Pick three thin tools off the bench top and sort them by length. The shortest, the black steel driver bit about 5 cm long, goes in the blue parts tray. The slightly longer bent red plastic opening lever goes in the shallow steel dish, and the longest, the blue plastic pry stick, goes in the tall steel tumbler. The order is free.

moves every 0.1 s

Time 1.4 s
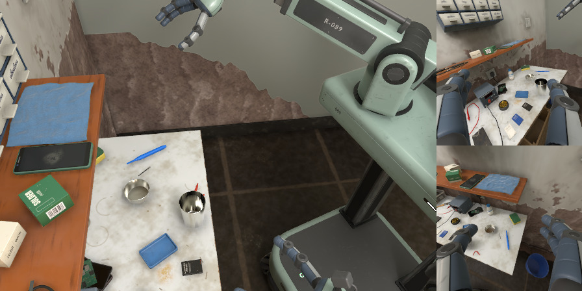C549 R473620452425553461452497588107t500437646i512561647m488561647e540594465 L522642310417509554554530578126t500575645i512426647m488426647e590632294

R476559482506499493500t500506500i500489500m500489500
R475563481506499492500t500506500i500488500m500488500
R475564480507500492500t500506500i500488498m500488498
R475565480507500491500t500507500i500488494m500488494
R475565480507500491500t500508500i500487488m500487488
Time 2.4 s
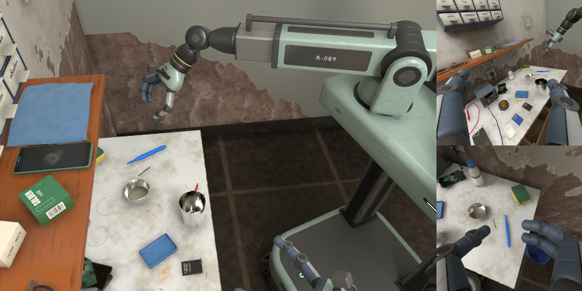C549 R452673437442576472449493586046t500462637i512525631m488525631e512624449 L522642310417509554554530578126t500575645i512426647m488426647e590632295

R474564480510499486500t500510493i500495500m500495500
R474564480511500485500t500507497i500496500m500496500
R474562481512500483500t500505499i500496500m500496500
R475558482513500481500t500505500
R478548484514499480500t500504499
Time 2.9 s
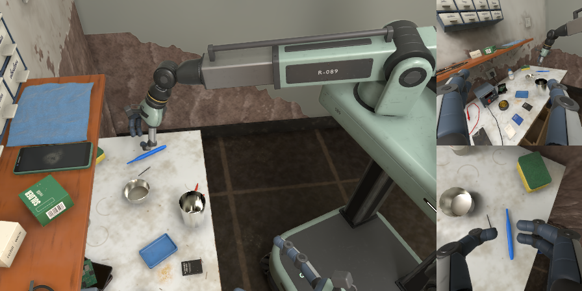C549 R443697430458589483447491584029t500474630i512519631m488519631e490640437 L522642310417509554554530578126t500575645i512426647m488426647e590632295

R482539486514499480500t500508497i500496498m500496498
R488526490512499483500t500502499i500499499m500499499
R492516494509500487500t500506498i500495498m500495498
Rt500501501i500502501m500502501
Rt500503500i500499500m500499500
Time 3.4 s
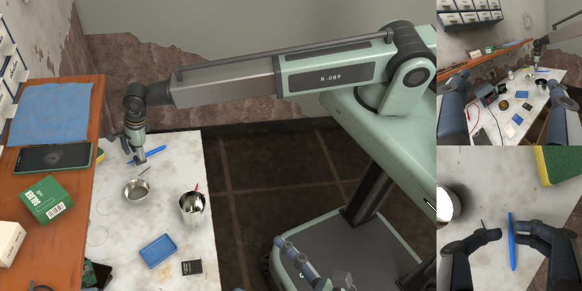C549 R437712426482598499444490582017t500481628i512515629m488515629e473646427 L522642310417509554554530578126t500575645i512426647m488426647e590632295

Rt500499502i500503502m500503502
Ri500502501m500502501
Rt500499501
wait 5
R499503500500500498500
R498508501500500496500
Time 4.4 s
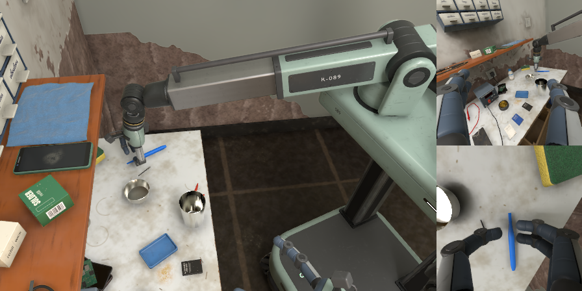C549 R437712426483598500444490582020t500481629i512518631m488518631e472646427 L522642310417509554554530578126t500575645i512426647m488426647e590632294

R496514501500500495500
R496518502500499494500
R497519501
R498517501
R500512500
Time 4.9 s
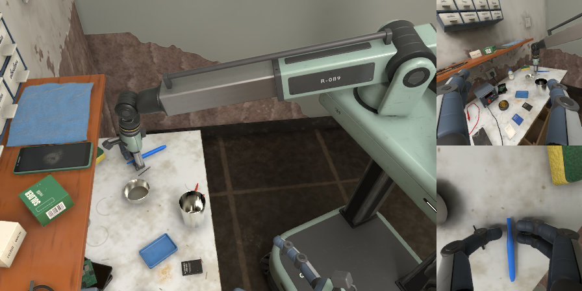C549 R435719427489599500443494582020t500481629i512518631m488518631e466652427 L522642310417509554554530578126t500575645i512426647m488426647e590632295

R500508500
hold
hold
hold
Rt500505501i500495500m500495500
hold
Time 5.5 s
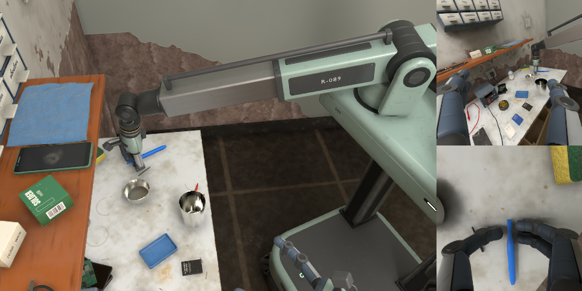C549 R436720426489599499443494582018t500482629i512517631m488517630e466653427 L522642310417509554554530578126t500575645i512426647m488426647e590632294

Ri500495500
Rt500502501i500495500m500496501
Rt500502501i500495500m500496501
Rt500502501i500495500m500496501
Rt500503501i500495500m500496501
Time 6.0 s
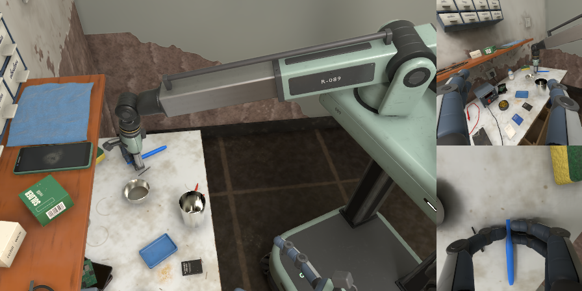C549 R435720426489599500443494582006t500487629i512509631m488510630e466653427 L522642310417509554554530578126t500575645i512426647m488426647e590632294

Rt500499500i500499499m500500501
Rt500502498i500498498m500499499
Rt500504497i500496497m500497498
Rt500505497i500496497
R501497500t500505498i500495498m500496499
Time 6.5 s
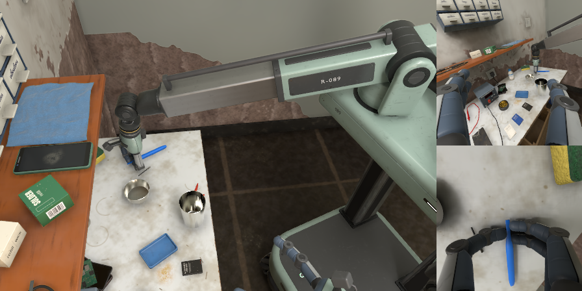C549 R435721427489599500443494582004t500488628i512508630m488510629e466653427 L522642310417509554554530578126t500575645i512426647m488426647e590632295

R501491500
R500485500
R500481500
R500480500t500506498m500495498
R500480500
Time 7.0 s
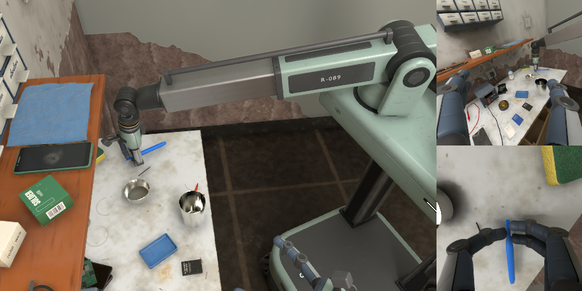C549 R436715427489599500443494582004t500488629i512508631m488510630e467649427 L522642310417509554554530578126t500575645i512426647m488426647e590632294

R500486500
R500492499
hold
hold
hold
R501494499498499501500
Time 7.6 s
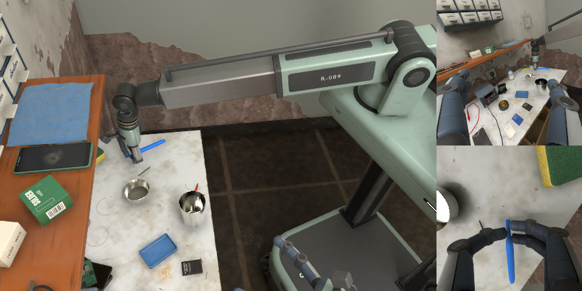C549 R435712426489599500443494582004t500488629i512508631m488510630e467646427 L522642310417509554554530578126t500575645i512426647m488426647e590632295

R503488498494498503500
R506479496489496505500
R509471492484495507500
R512466486481493509500
R515464482480493510500
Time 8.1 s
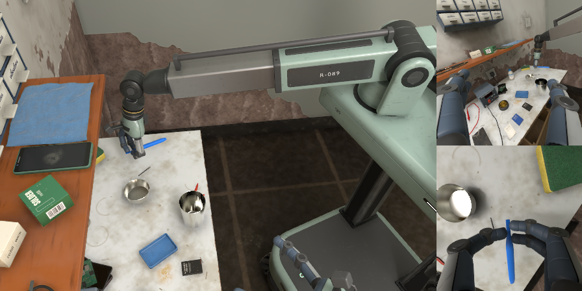C549 R437705424484598486439501579004t500489629i512508631m488510630e473640433 L522642310417509554554530578126t500575645i512426647m488426647e590632294

R519463476480492511500
R523462472480492512500
R526463467480492512500
R529463462480492512500
R531464458481492513500
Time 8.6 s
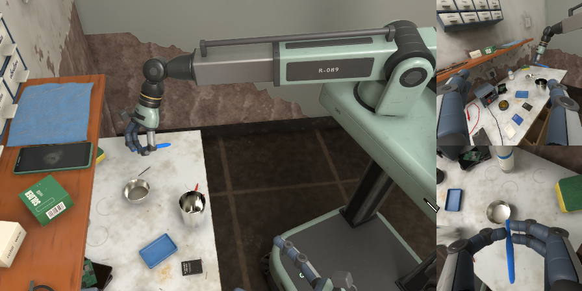C549 R446690413472586458430512570004t500489629i512508631m488510630e489633437 L522642310417509554554530578126t500575645i512426647m488426647e590632294

R534466455482493513500
R536468453482493513500
R537470451483493513500i500495497m500494496
R537472450484493514500
R537474449484493514500
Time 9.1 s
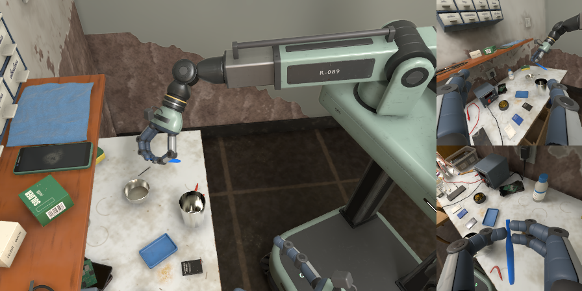C549 R461675391463564433420514558004t500488629i512508631m488509630e508632431 L522642310417509554554530578126t500575645i512426647m488426647e590632294

R538477449484494515500
R538479449485494515500
R536484452486494517500
R532488457487494517500
R524493468489495515500
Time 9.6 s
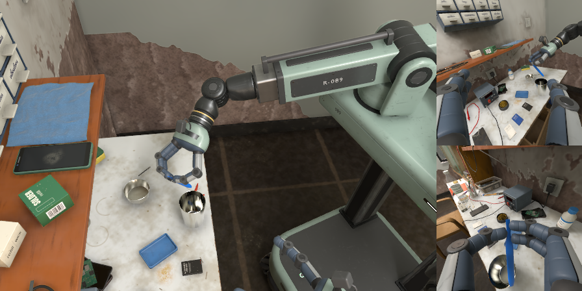C549 R475667372458543420413507549004t500488629i512508631m488509630e526636422 L522642310417509554554530578126t500575645i512426647m488426647e590632295

R516497479491496511500
R508499489495498507500
hold
hold
hold
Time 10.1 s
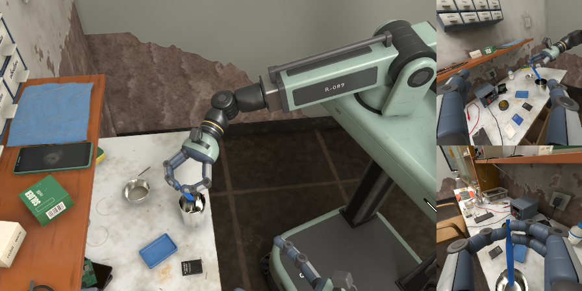C549 R480666365457529415411500545004t500488629i512508631m488509630e530641420 L522642310417509554554530578126t500575645i512426647m488426647e590632295

hold
R501507501
R501515502
R502528504
R502539506
R502544507
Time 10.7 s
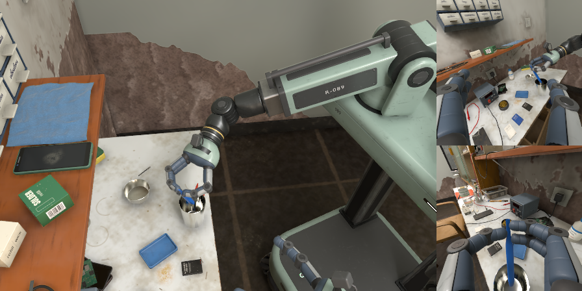C549 R481674366457529415411500545004t500488629i512508631m488509630e530647420 L522642310417509554554530578126t500575645i512426647m488426647e590632294

R502545507
R502539505
R502531504
R502522503
R501515502
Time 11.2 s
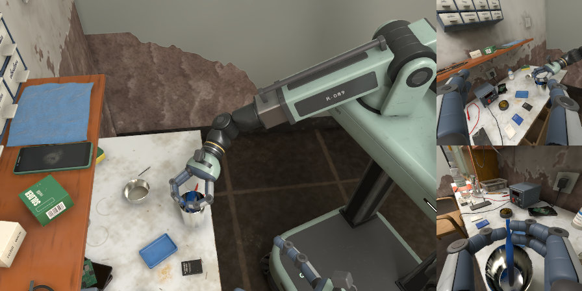C549 R481689368457529415411500545004t500488629i512508631m488509630e530659422 L522642310417509554554530578126t500575645i512426647m488426647e590632294

hold
R500503501
hold
hold
hold
Rt500504497i500496498m500496498
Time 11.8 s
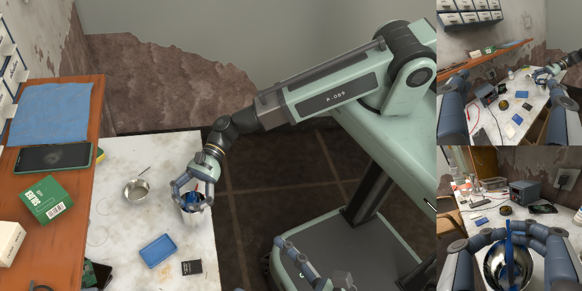C549 R481691368457529415411500545004t500488629i512508631m488509630e530661422 L522642310417509554554530578126t500575645i512426647m488426647e590632295

Rt500501499i500499499m500499499
Rt500499500i500501500m500501500
Rt500497500i500503500m500503500
Rt500495500i500505500m500505500
Rt500491500i500510500m500508500
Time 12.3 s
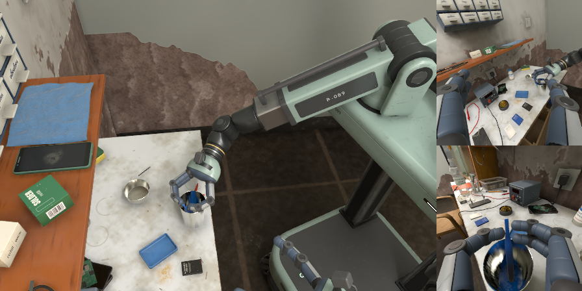C549 R481691368457529415411500545010t500485629i512511631m488512630e530661422 L522642310417509554554530578126t500575645i512426647m488426647e590632294

Rt500495500
Ri500505499
hold
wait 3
R500493501t500501500i500499500m500499500
R501485504501500499500
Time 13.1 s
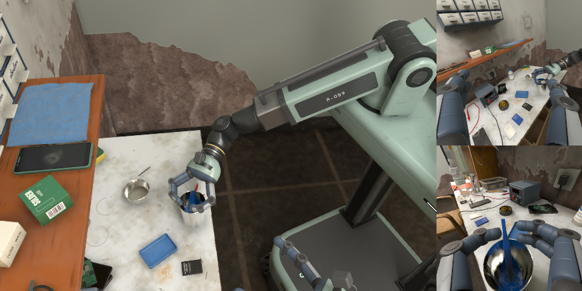C549 R481691368457529415411500545022t500480629i512519630m488519630e530660422 L522642310417509554554530578126t500575645i512426647m488426647e590632294

R502475511505500497500
R503470519509501494500i500500501
R504477526515502492500
R505489531519503490500
R505504534521503489500
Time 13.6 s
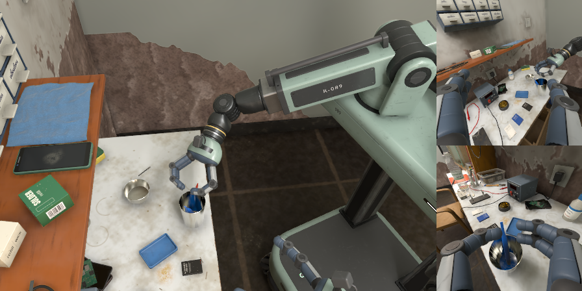C549 R483682376458545421412501547021t500481629i512518631m488518630e531646426 L522642310417509554554530578126t500575645i512426647m488426647e590632294

R505514535522504489500
R505522533522504489500
R505526531523504489500
R505528528523503489500
R504529526523503489500
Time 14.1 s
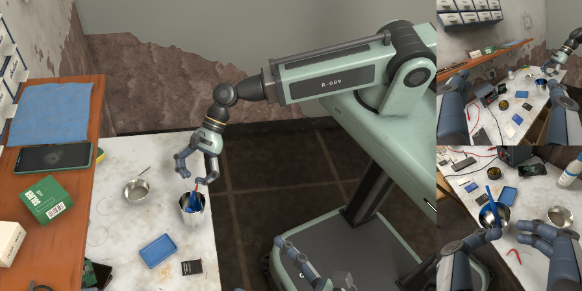C549 R485692390464572441414499551021t500481629i512518631m488518630e531640427 L522642310417509554554530578126t500575645i512426647m488426647e590632294

R503529522523503490500
R503529519524504490500
R503528516524504490500
R502526514524504490500
R502525511524503490500
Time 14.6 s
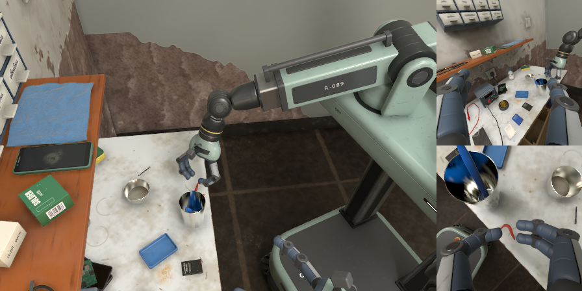C549 R487704399474592470416494554021t500481629i512518631m488518630e526641420 L522642310417509554554530578126t500575645i512426647m488426647e590632295

R501522507523503491500
R501517504519503493500
R500512503514502495500
R500506502509501497500
hold
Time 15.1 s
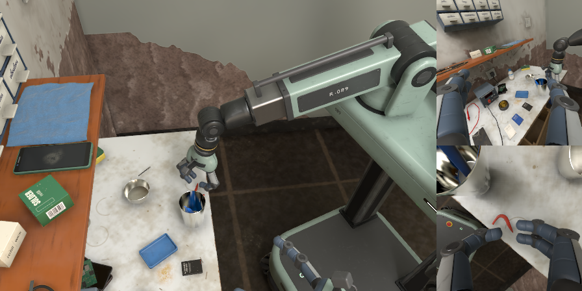C549 R487711401482598495417488555021t500481629i512518631m488518630e521644410 L522642310417509554554530578126t500575645i512426647m488426647e590632295

hold
hold
hold
R500503500500500497500
R499507501501500493500
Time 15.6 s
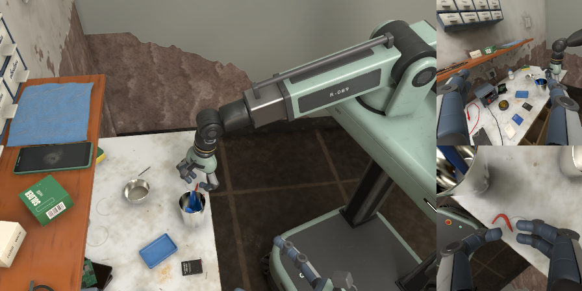C549 R487712402484599496417489555021t500481629i512518631m488518630e521644409 L522642310417509554554530578126t500575645i512426647m488426647e590632294

R497513502502500488500
R496517502503500486500
R497519501503500488500
R498518501
R499514501
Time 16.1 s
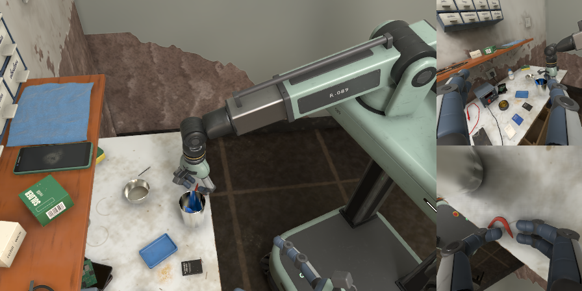C549 R486718402499600500416499554021t500481629i512518631m488518630e510649407 L522642310417509554554530578126t500575645i512426647m488426647e590632295

R500509500
R500505500
hold
Rt500500501
Rm500500501
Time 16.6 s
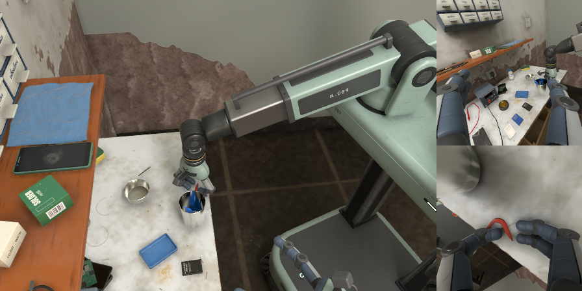C549 R486720402499600500416500554020t500481629i512518630m488518630e510651407 L522642310417509554554530578126t500575645i512426647m488426647e590632294

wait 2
Rt500504501i500495501m500496501
hold
Rt500504500i500495500m500495500
Rt500503500i500495500m500495500
R500502500i500495500m500495500
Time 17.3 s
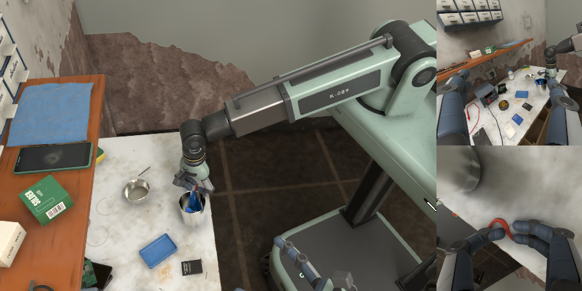C549 R486721402499600500416500554010t500486629i512512630m488513630e510651407 L522642310417509554554530578126t500575645i512426647m488426647e590632294

Rt500503501m500496501
Rt500503501i500496501m500496501
Rt500503501i500496501m500496501
Rt500501501i500496501m500496501
Rt500500499i500500499m500500499
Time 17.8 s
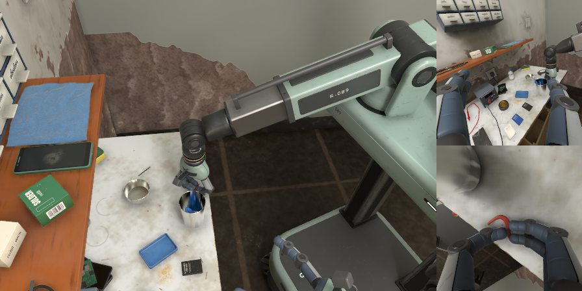C549 R486720402499600500416500554002t500488630i512507631m488508631e510651407 L522642310417509554554530578126t500575645i512426647m488426647e590632294

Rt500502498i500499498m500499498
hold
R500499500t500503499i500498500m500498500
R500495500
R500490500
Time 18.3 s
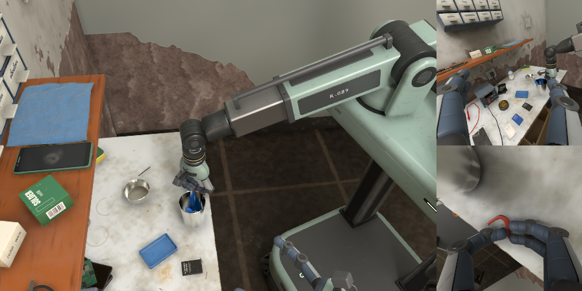C549 R486720402500600500416500554002t500489629i512508630m488507630e510651407 L522642310417509554554530578126t500575645i512426647m488426647e590632294

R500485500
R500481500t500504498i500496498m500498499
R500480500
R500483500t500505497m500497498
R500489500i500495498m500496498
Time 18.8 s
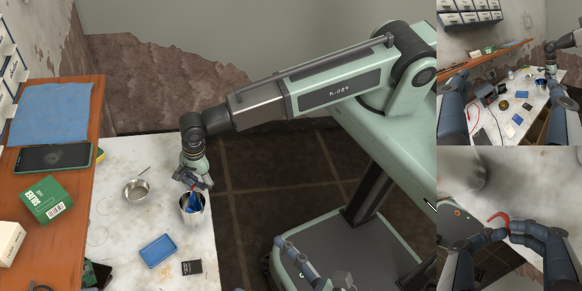C549 R486714402499600500416500554002t500489629i512507630m488507630e510645407 L522642310417509554554530578126t500575645i512426647m488426647e590632294

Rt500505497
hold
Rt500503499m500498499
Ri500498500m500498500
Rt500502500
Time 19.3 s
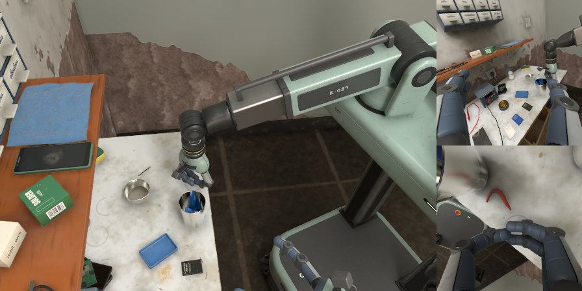C549 R486713402500600500416500554000t500494627i512503629m488504629e510645407 L522642310417509554554530578126t500575645i512426647m488426647e590632294

Rt500502500i500498499
Rt500501500i500500499m500500499
Rt500495501i500506501m500506501
Rt500489502i500512501m500512501
Rt500488502i500513501m500513501
hold
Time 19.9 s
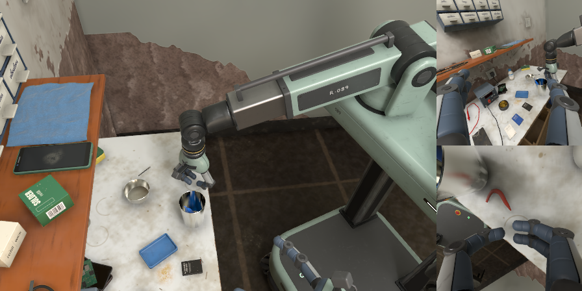C549 R486713402500600500416500554015t500483629i512514630m488515630e510645407 L522642310417509554554530578126t500575645i512426647m488426647e590632295

hold
hold
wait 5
R499493497500499501500
R498487494499498503500
R494487484498495508500
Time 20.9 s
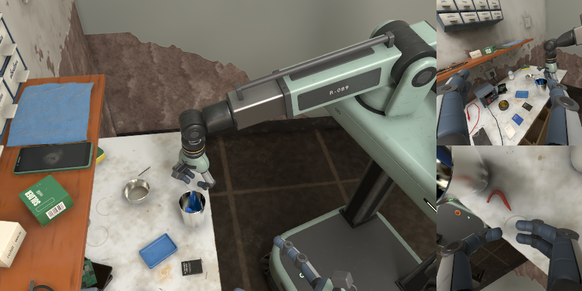C549 R486711402499600500416499554020t500481630i512517631m488518630e511643407 L522642310417509554554530578126t500575645i512426647m488426647e590632294

R490493476497492512500
R490503475497491513500
R492511481498493510500
R496510489499496507500
R498506495499498503500
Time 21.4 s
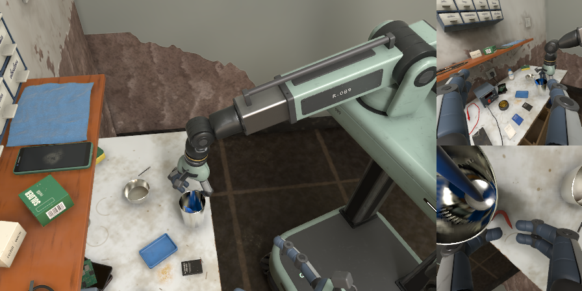C549 R482712393484599496412488546020t500481630i512517631m488518630e515644402 L522642310417509554554530578126t500575645i512426647m488426647e590632295

hold
hold
hold
R499503500500500497500
R498506500499500494500
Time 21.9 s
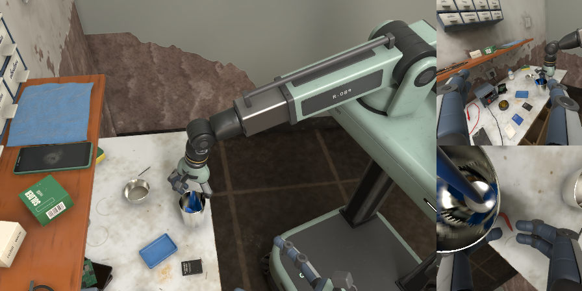C549 R482713393485599495411489545020t500481630i512517631m488518630e515645402 L522642310417509554554530578126t500575645i512426647m488426647e590632294

R496512499499499490500
R495515500498499488500
R496517499499499490500
R498515500
R500512500
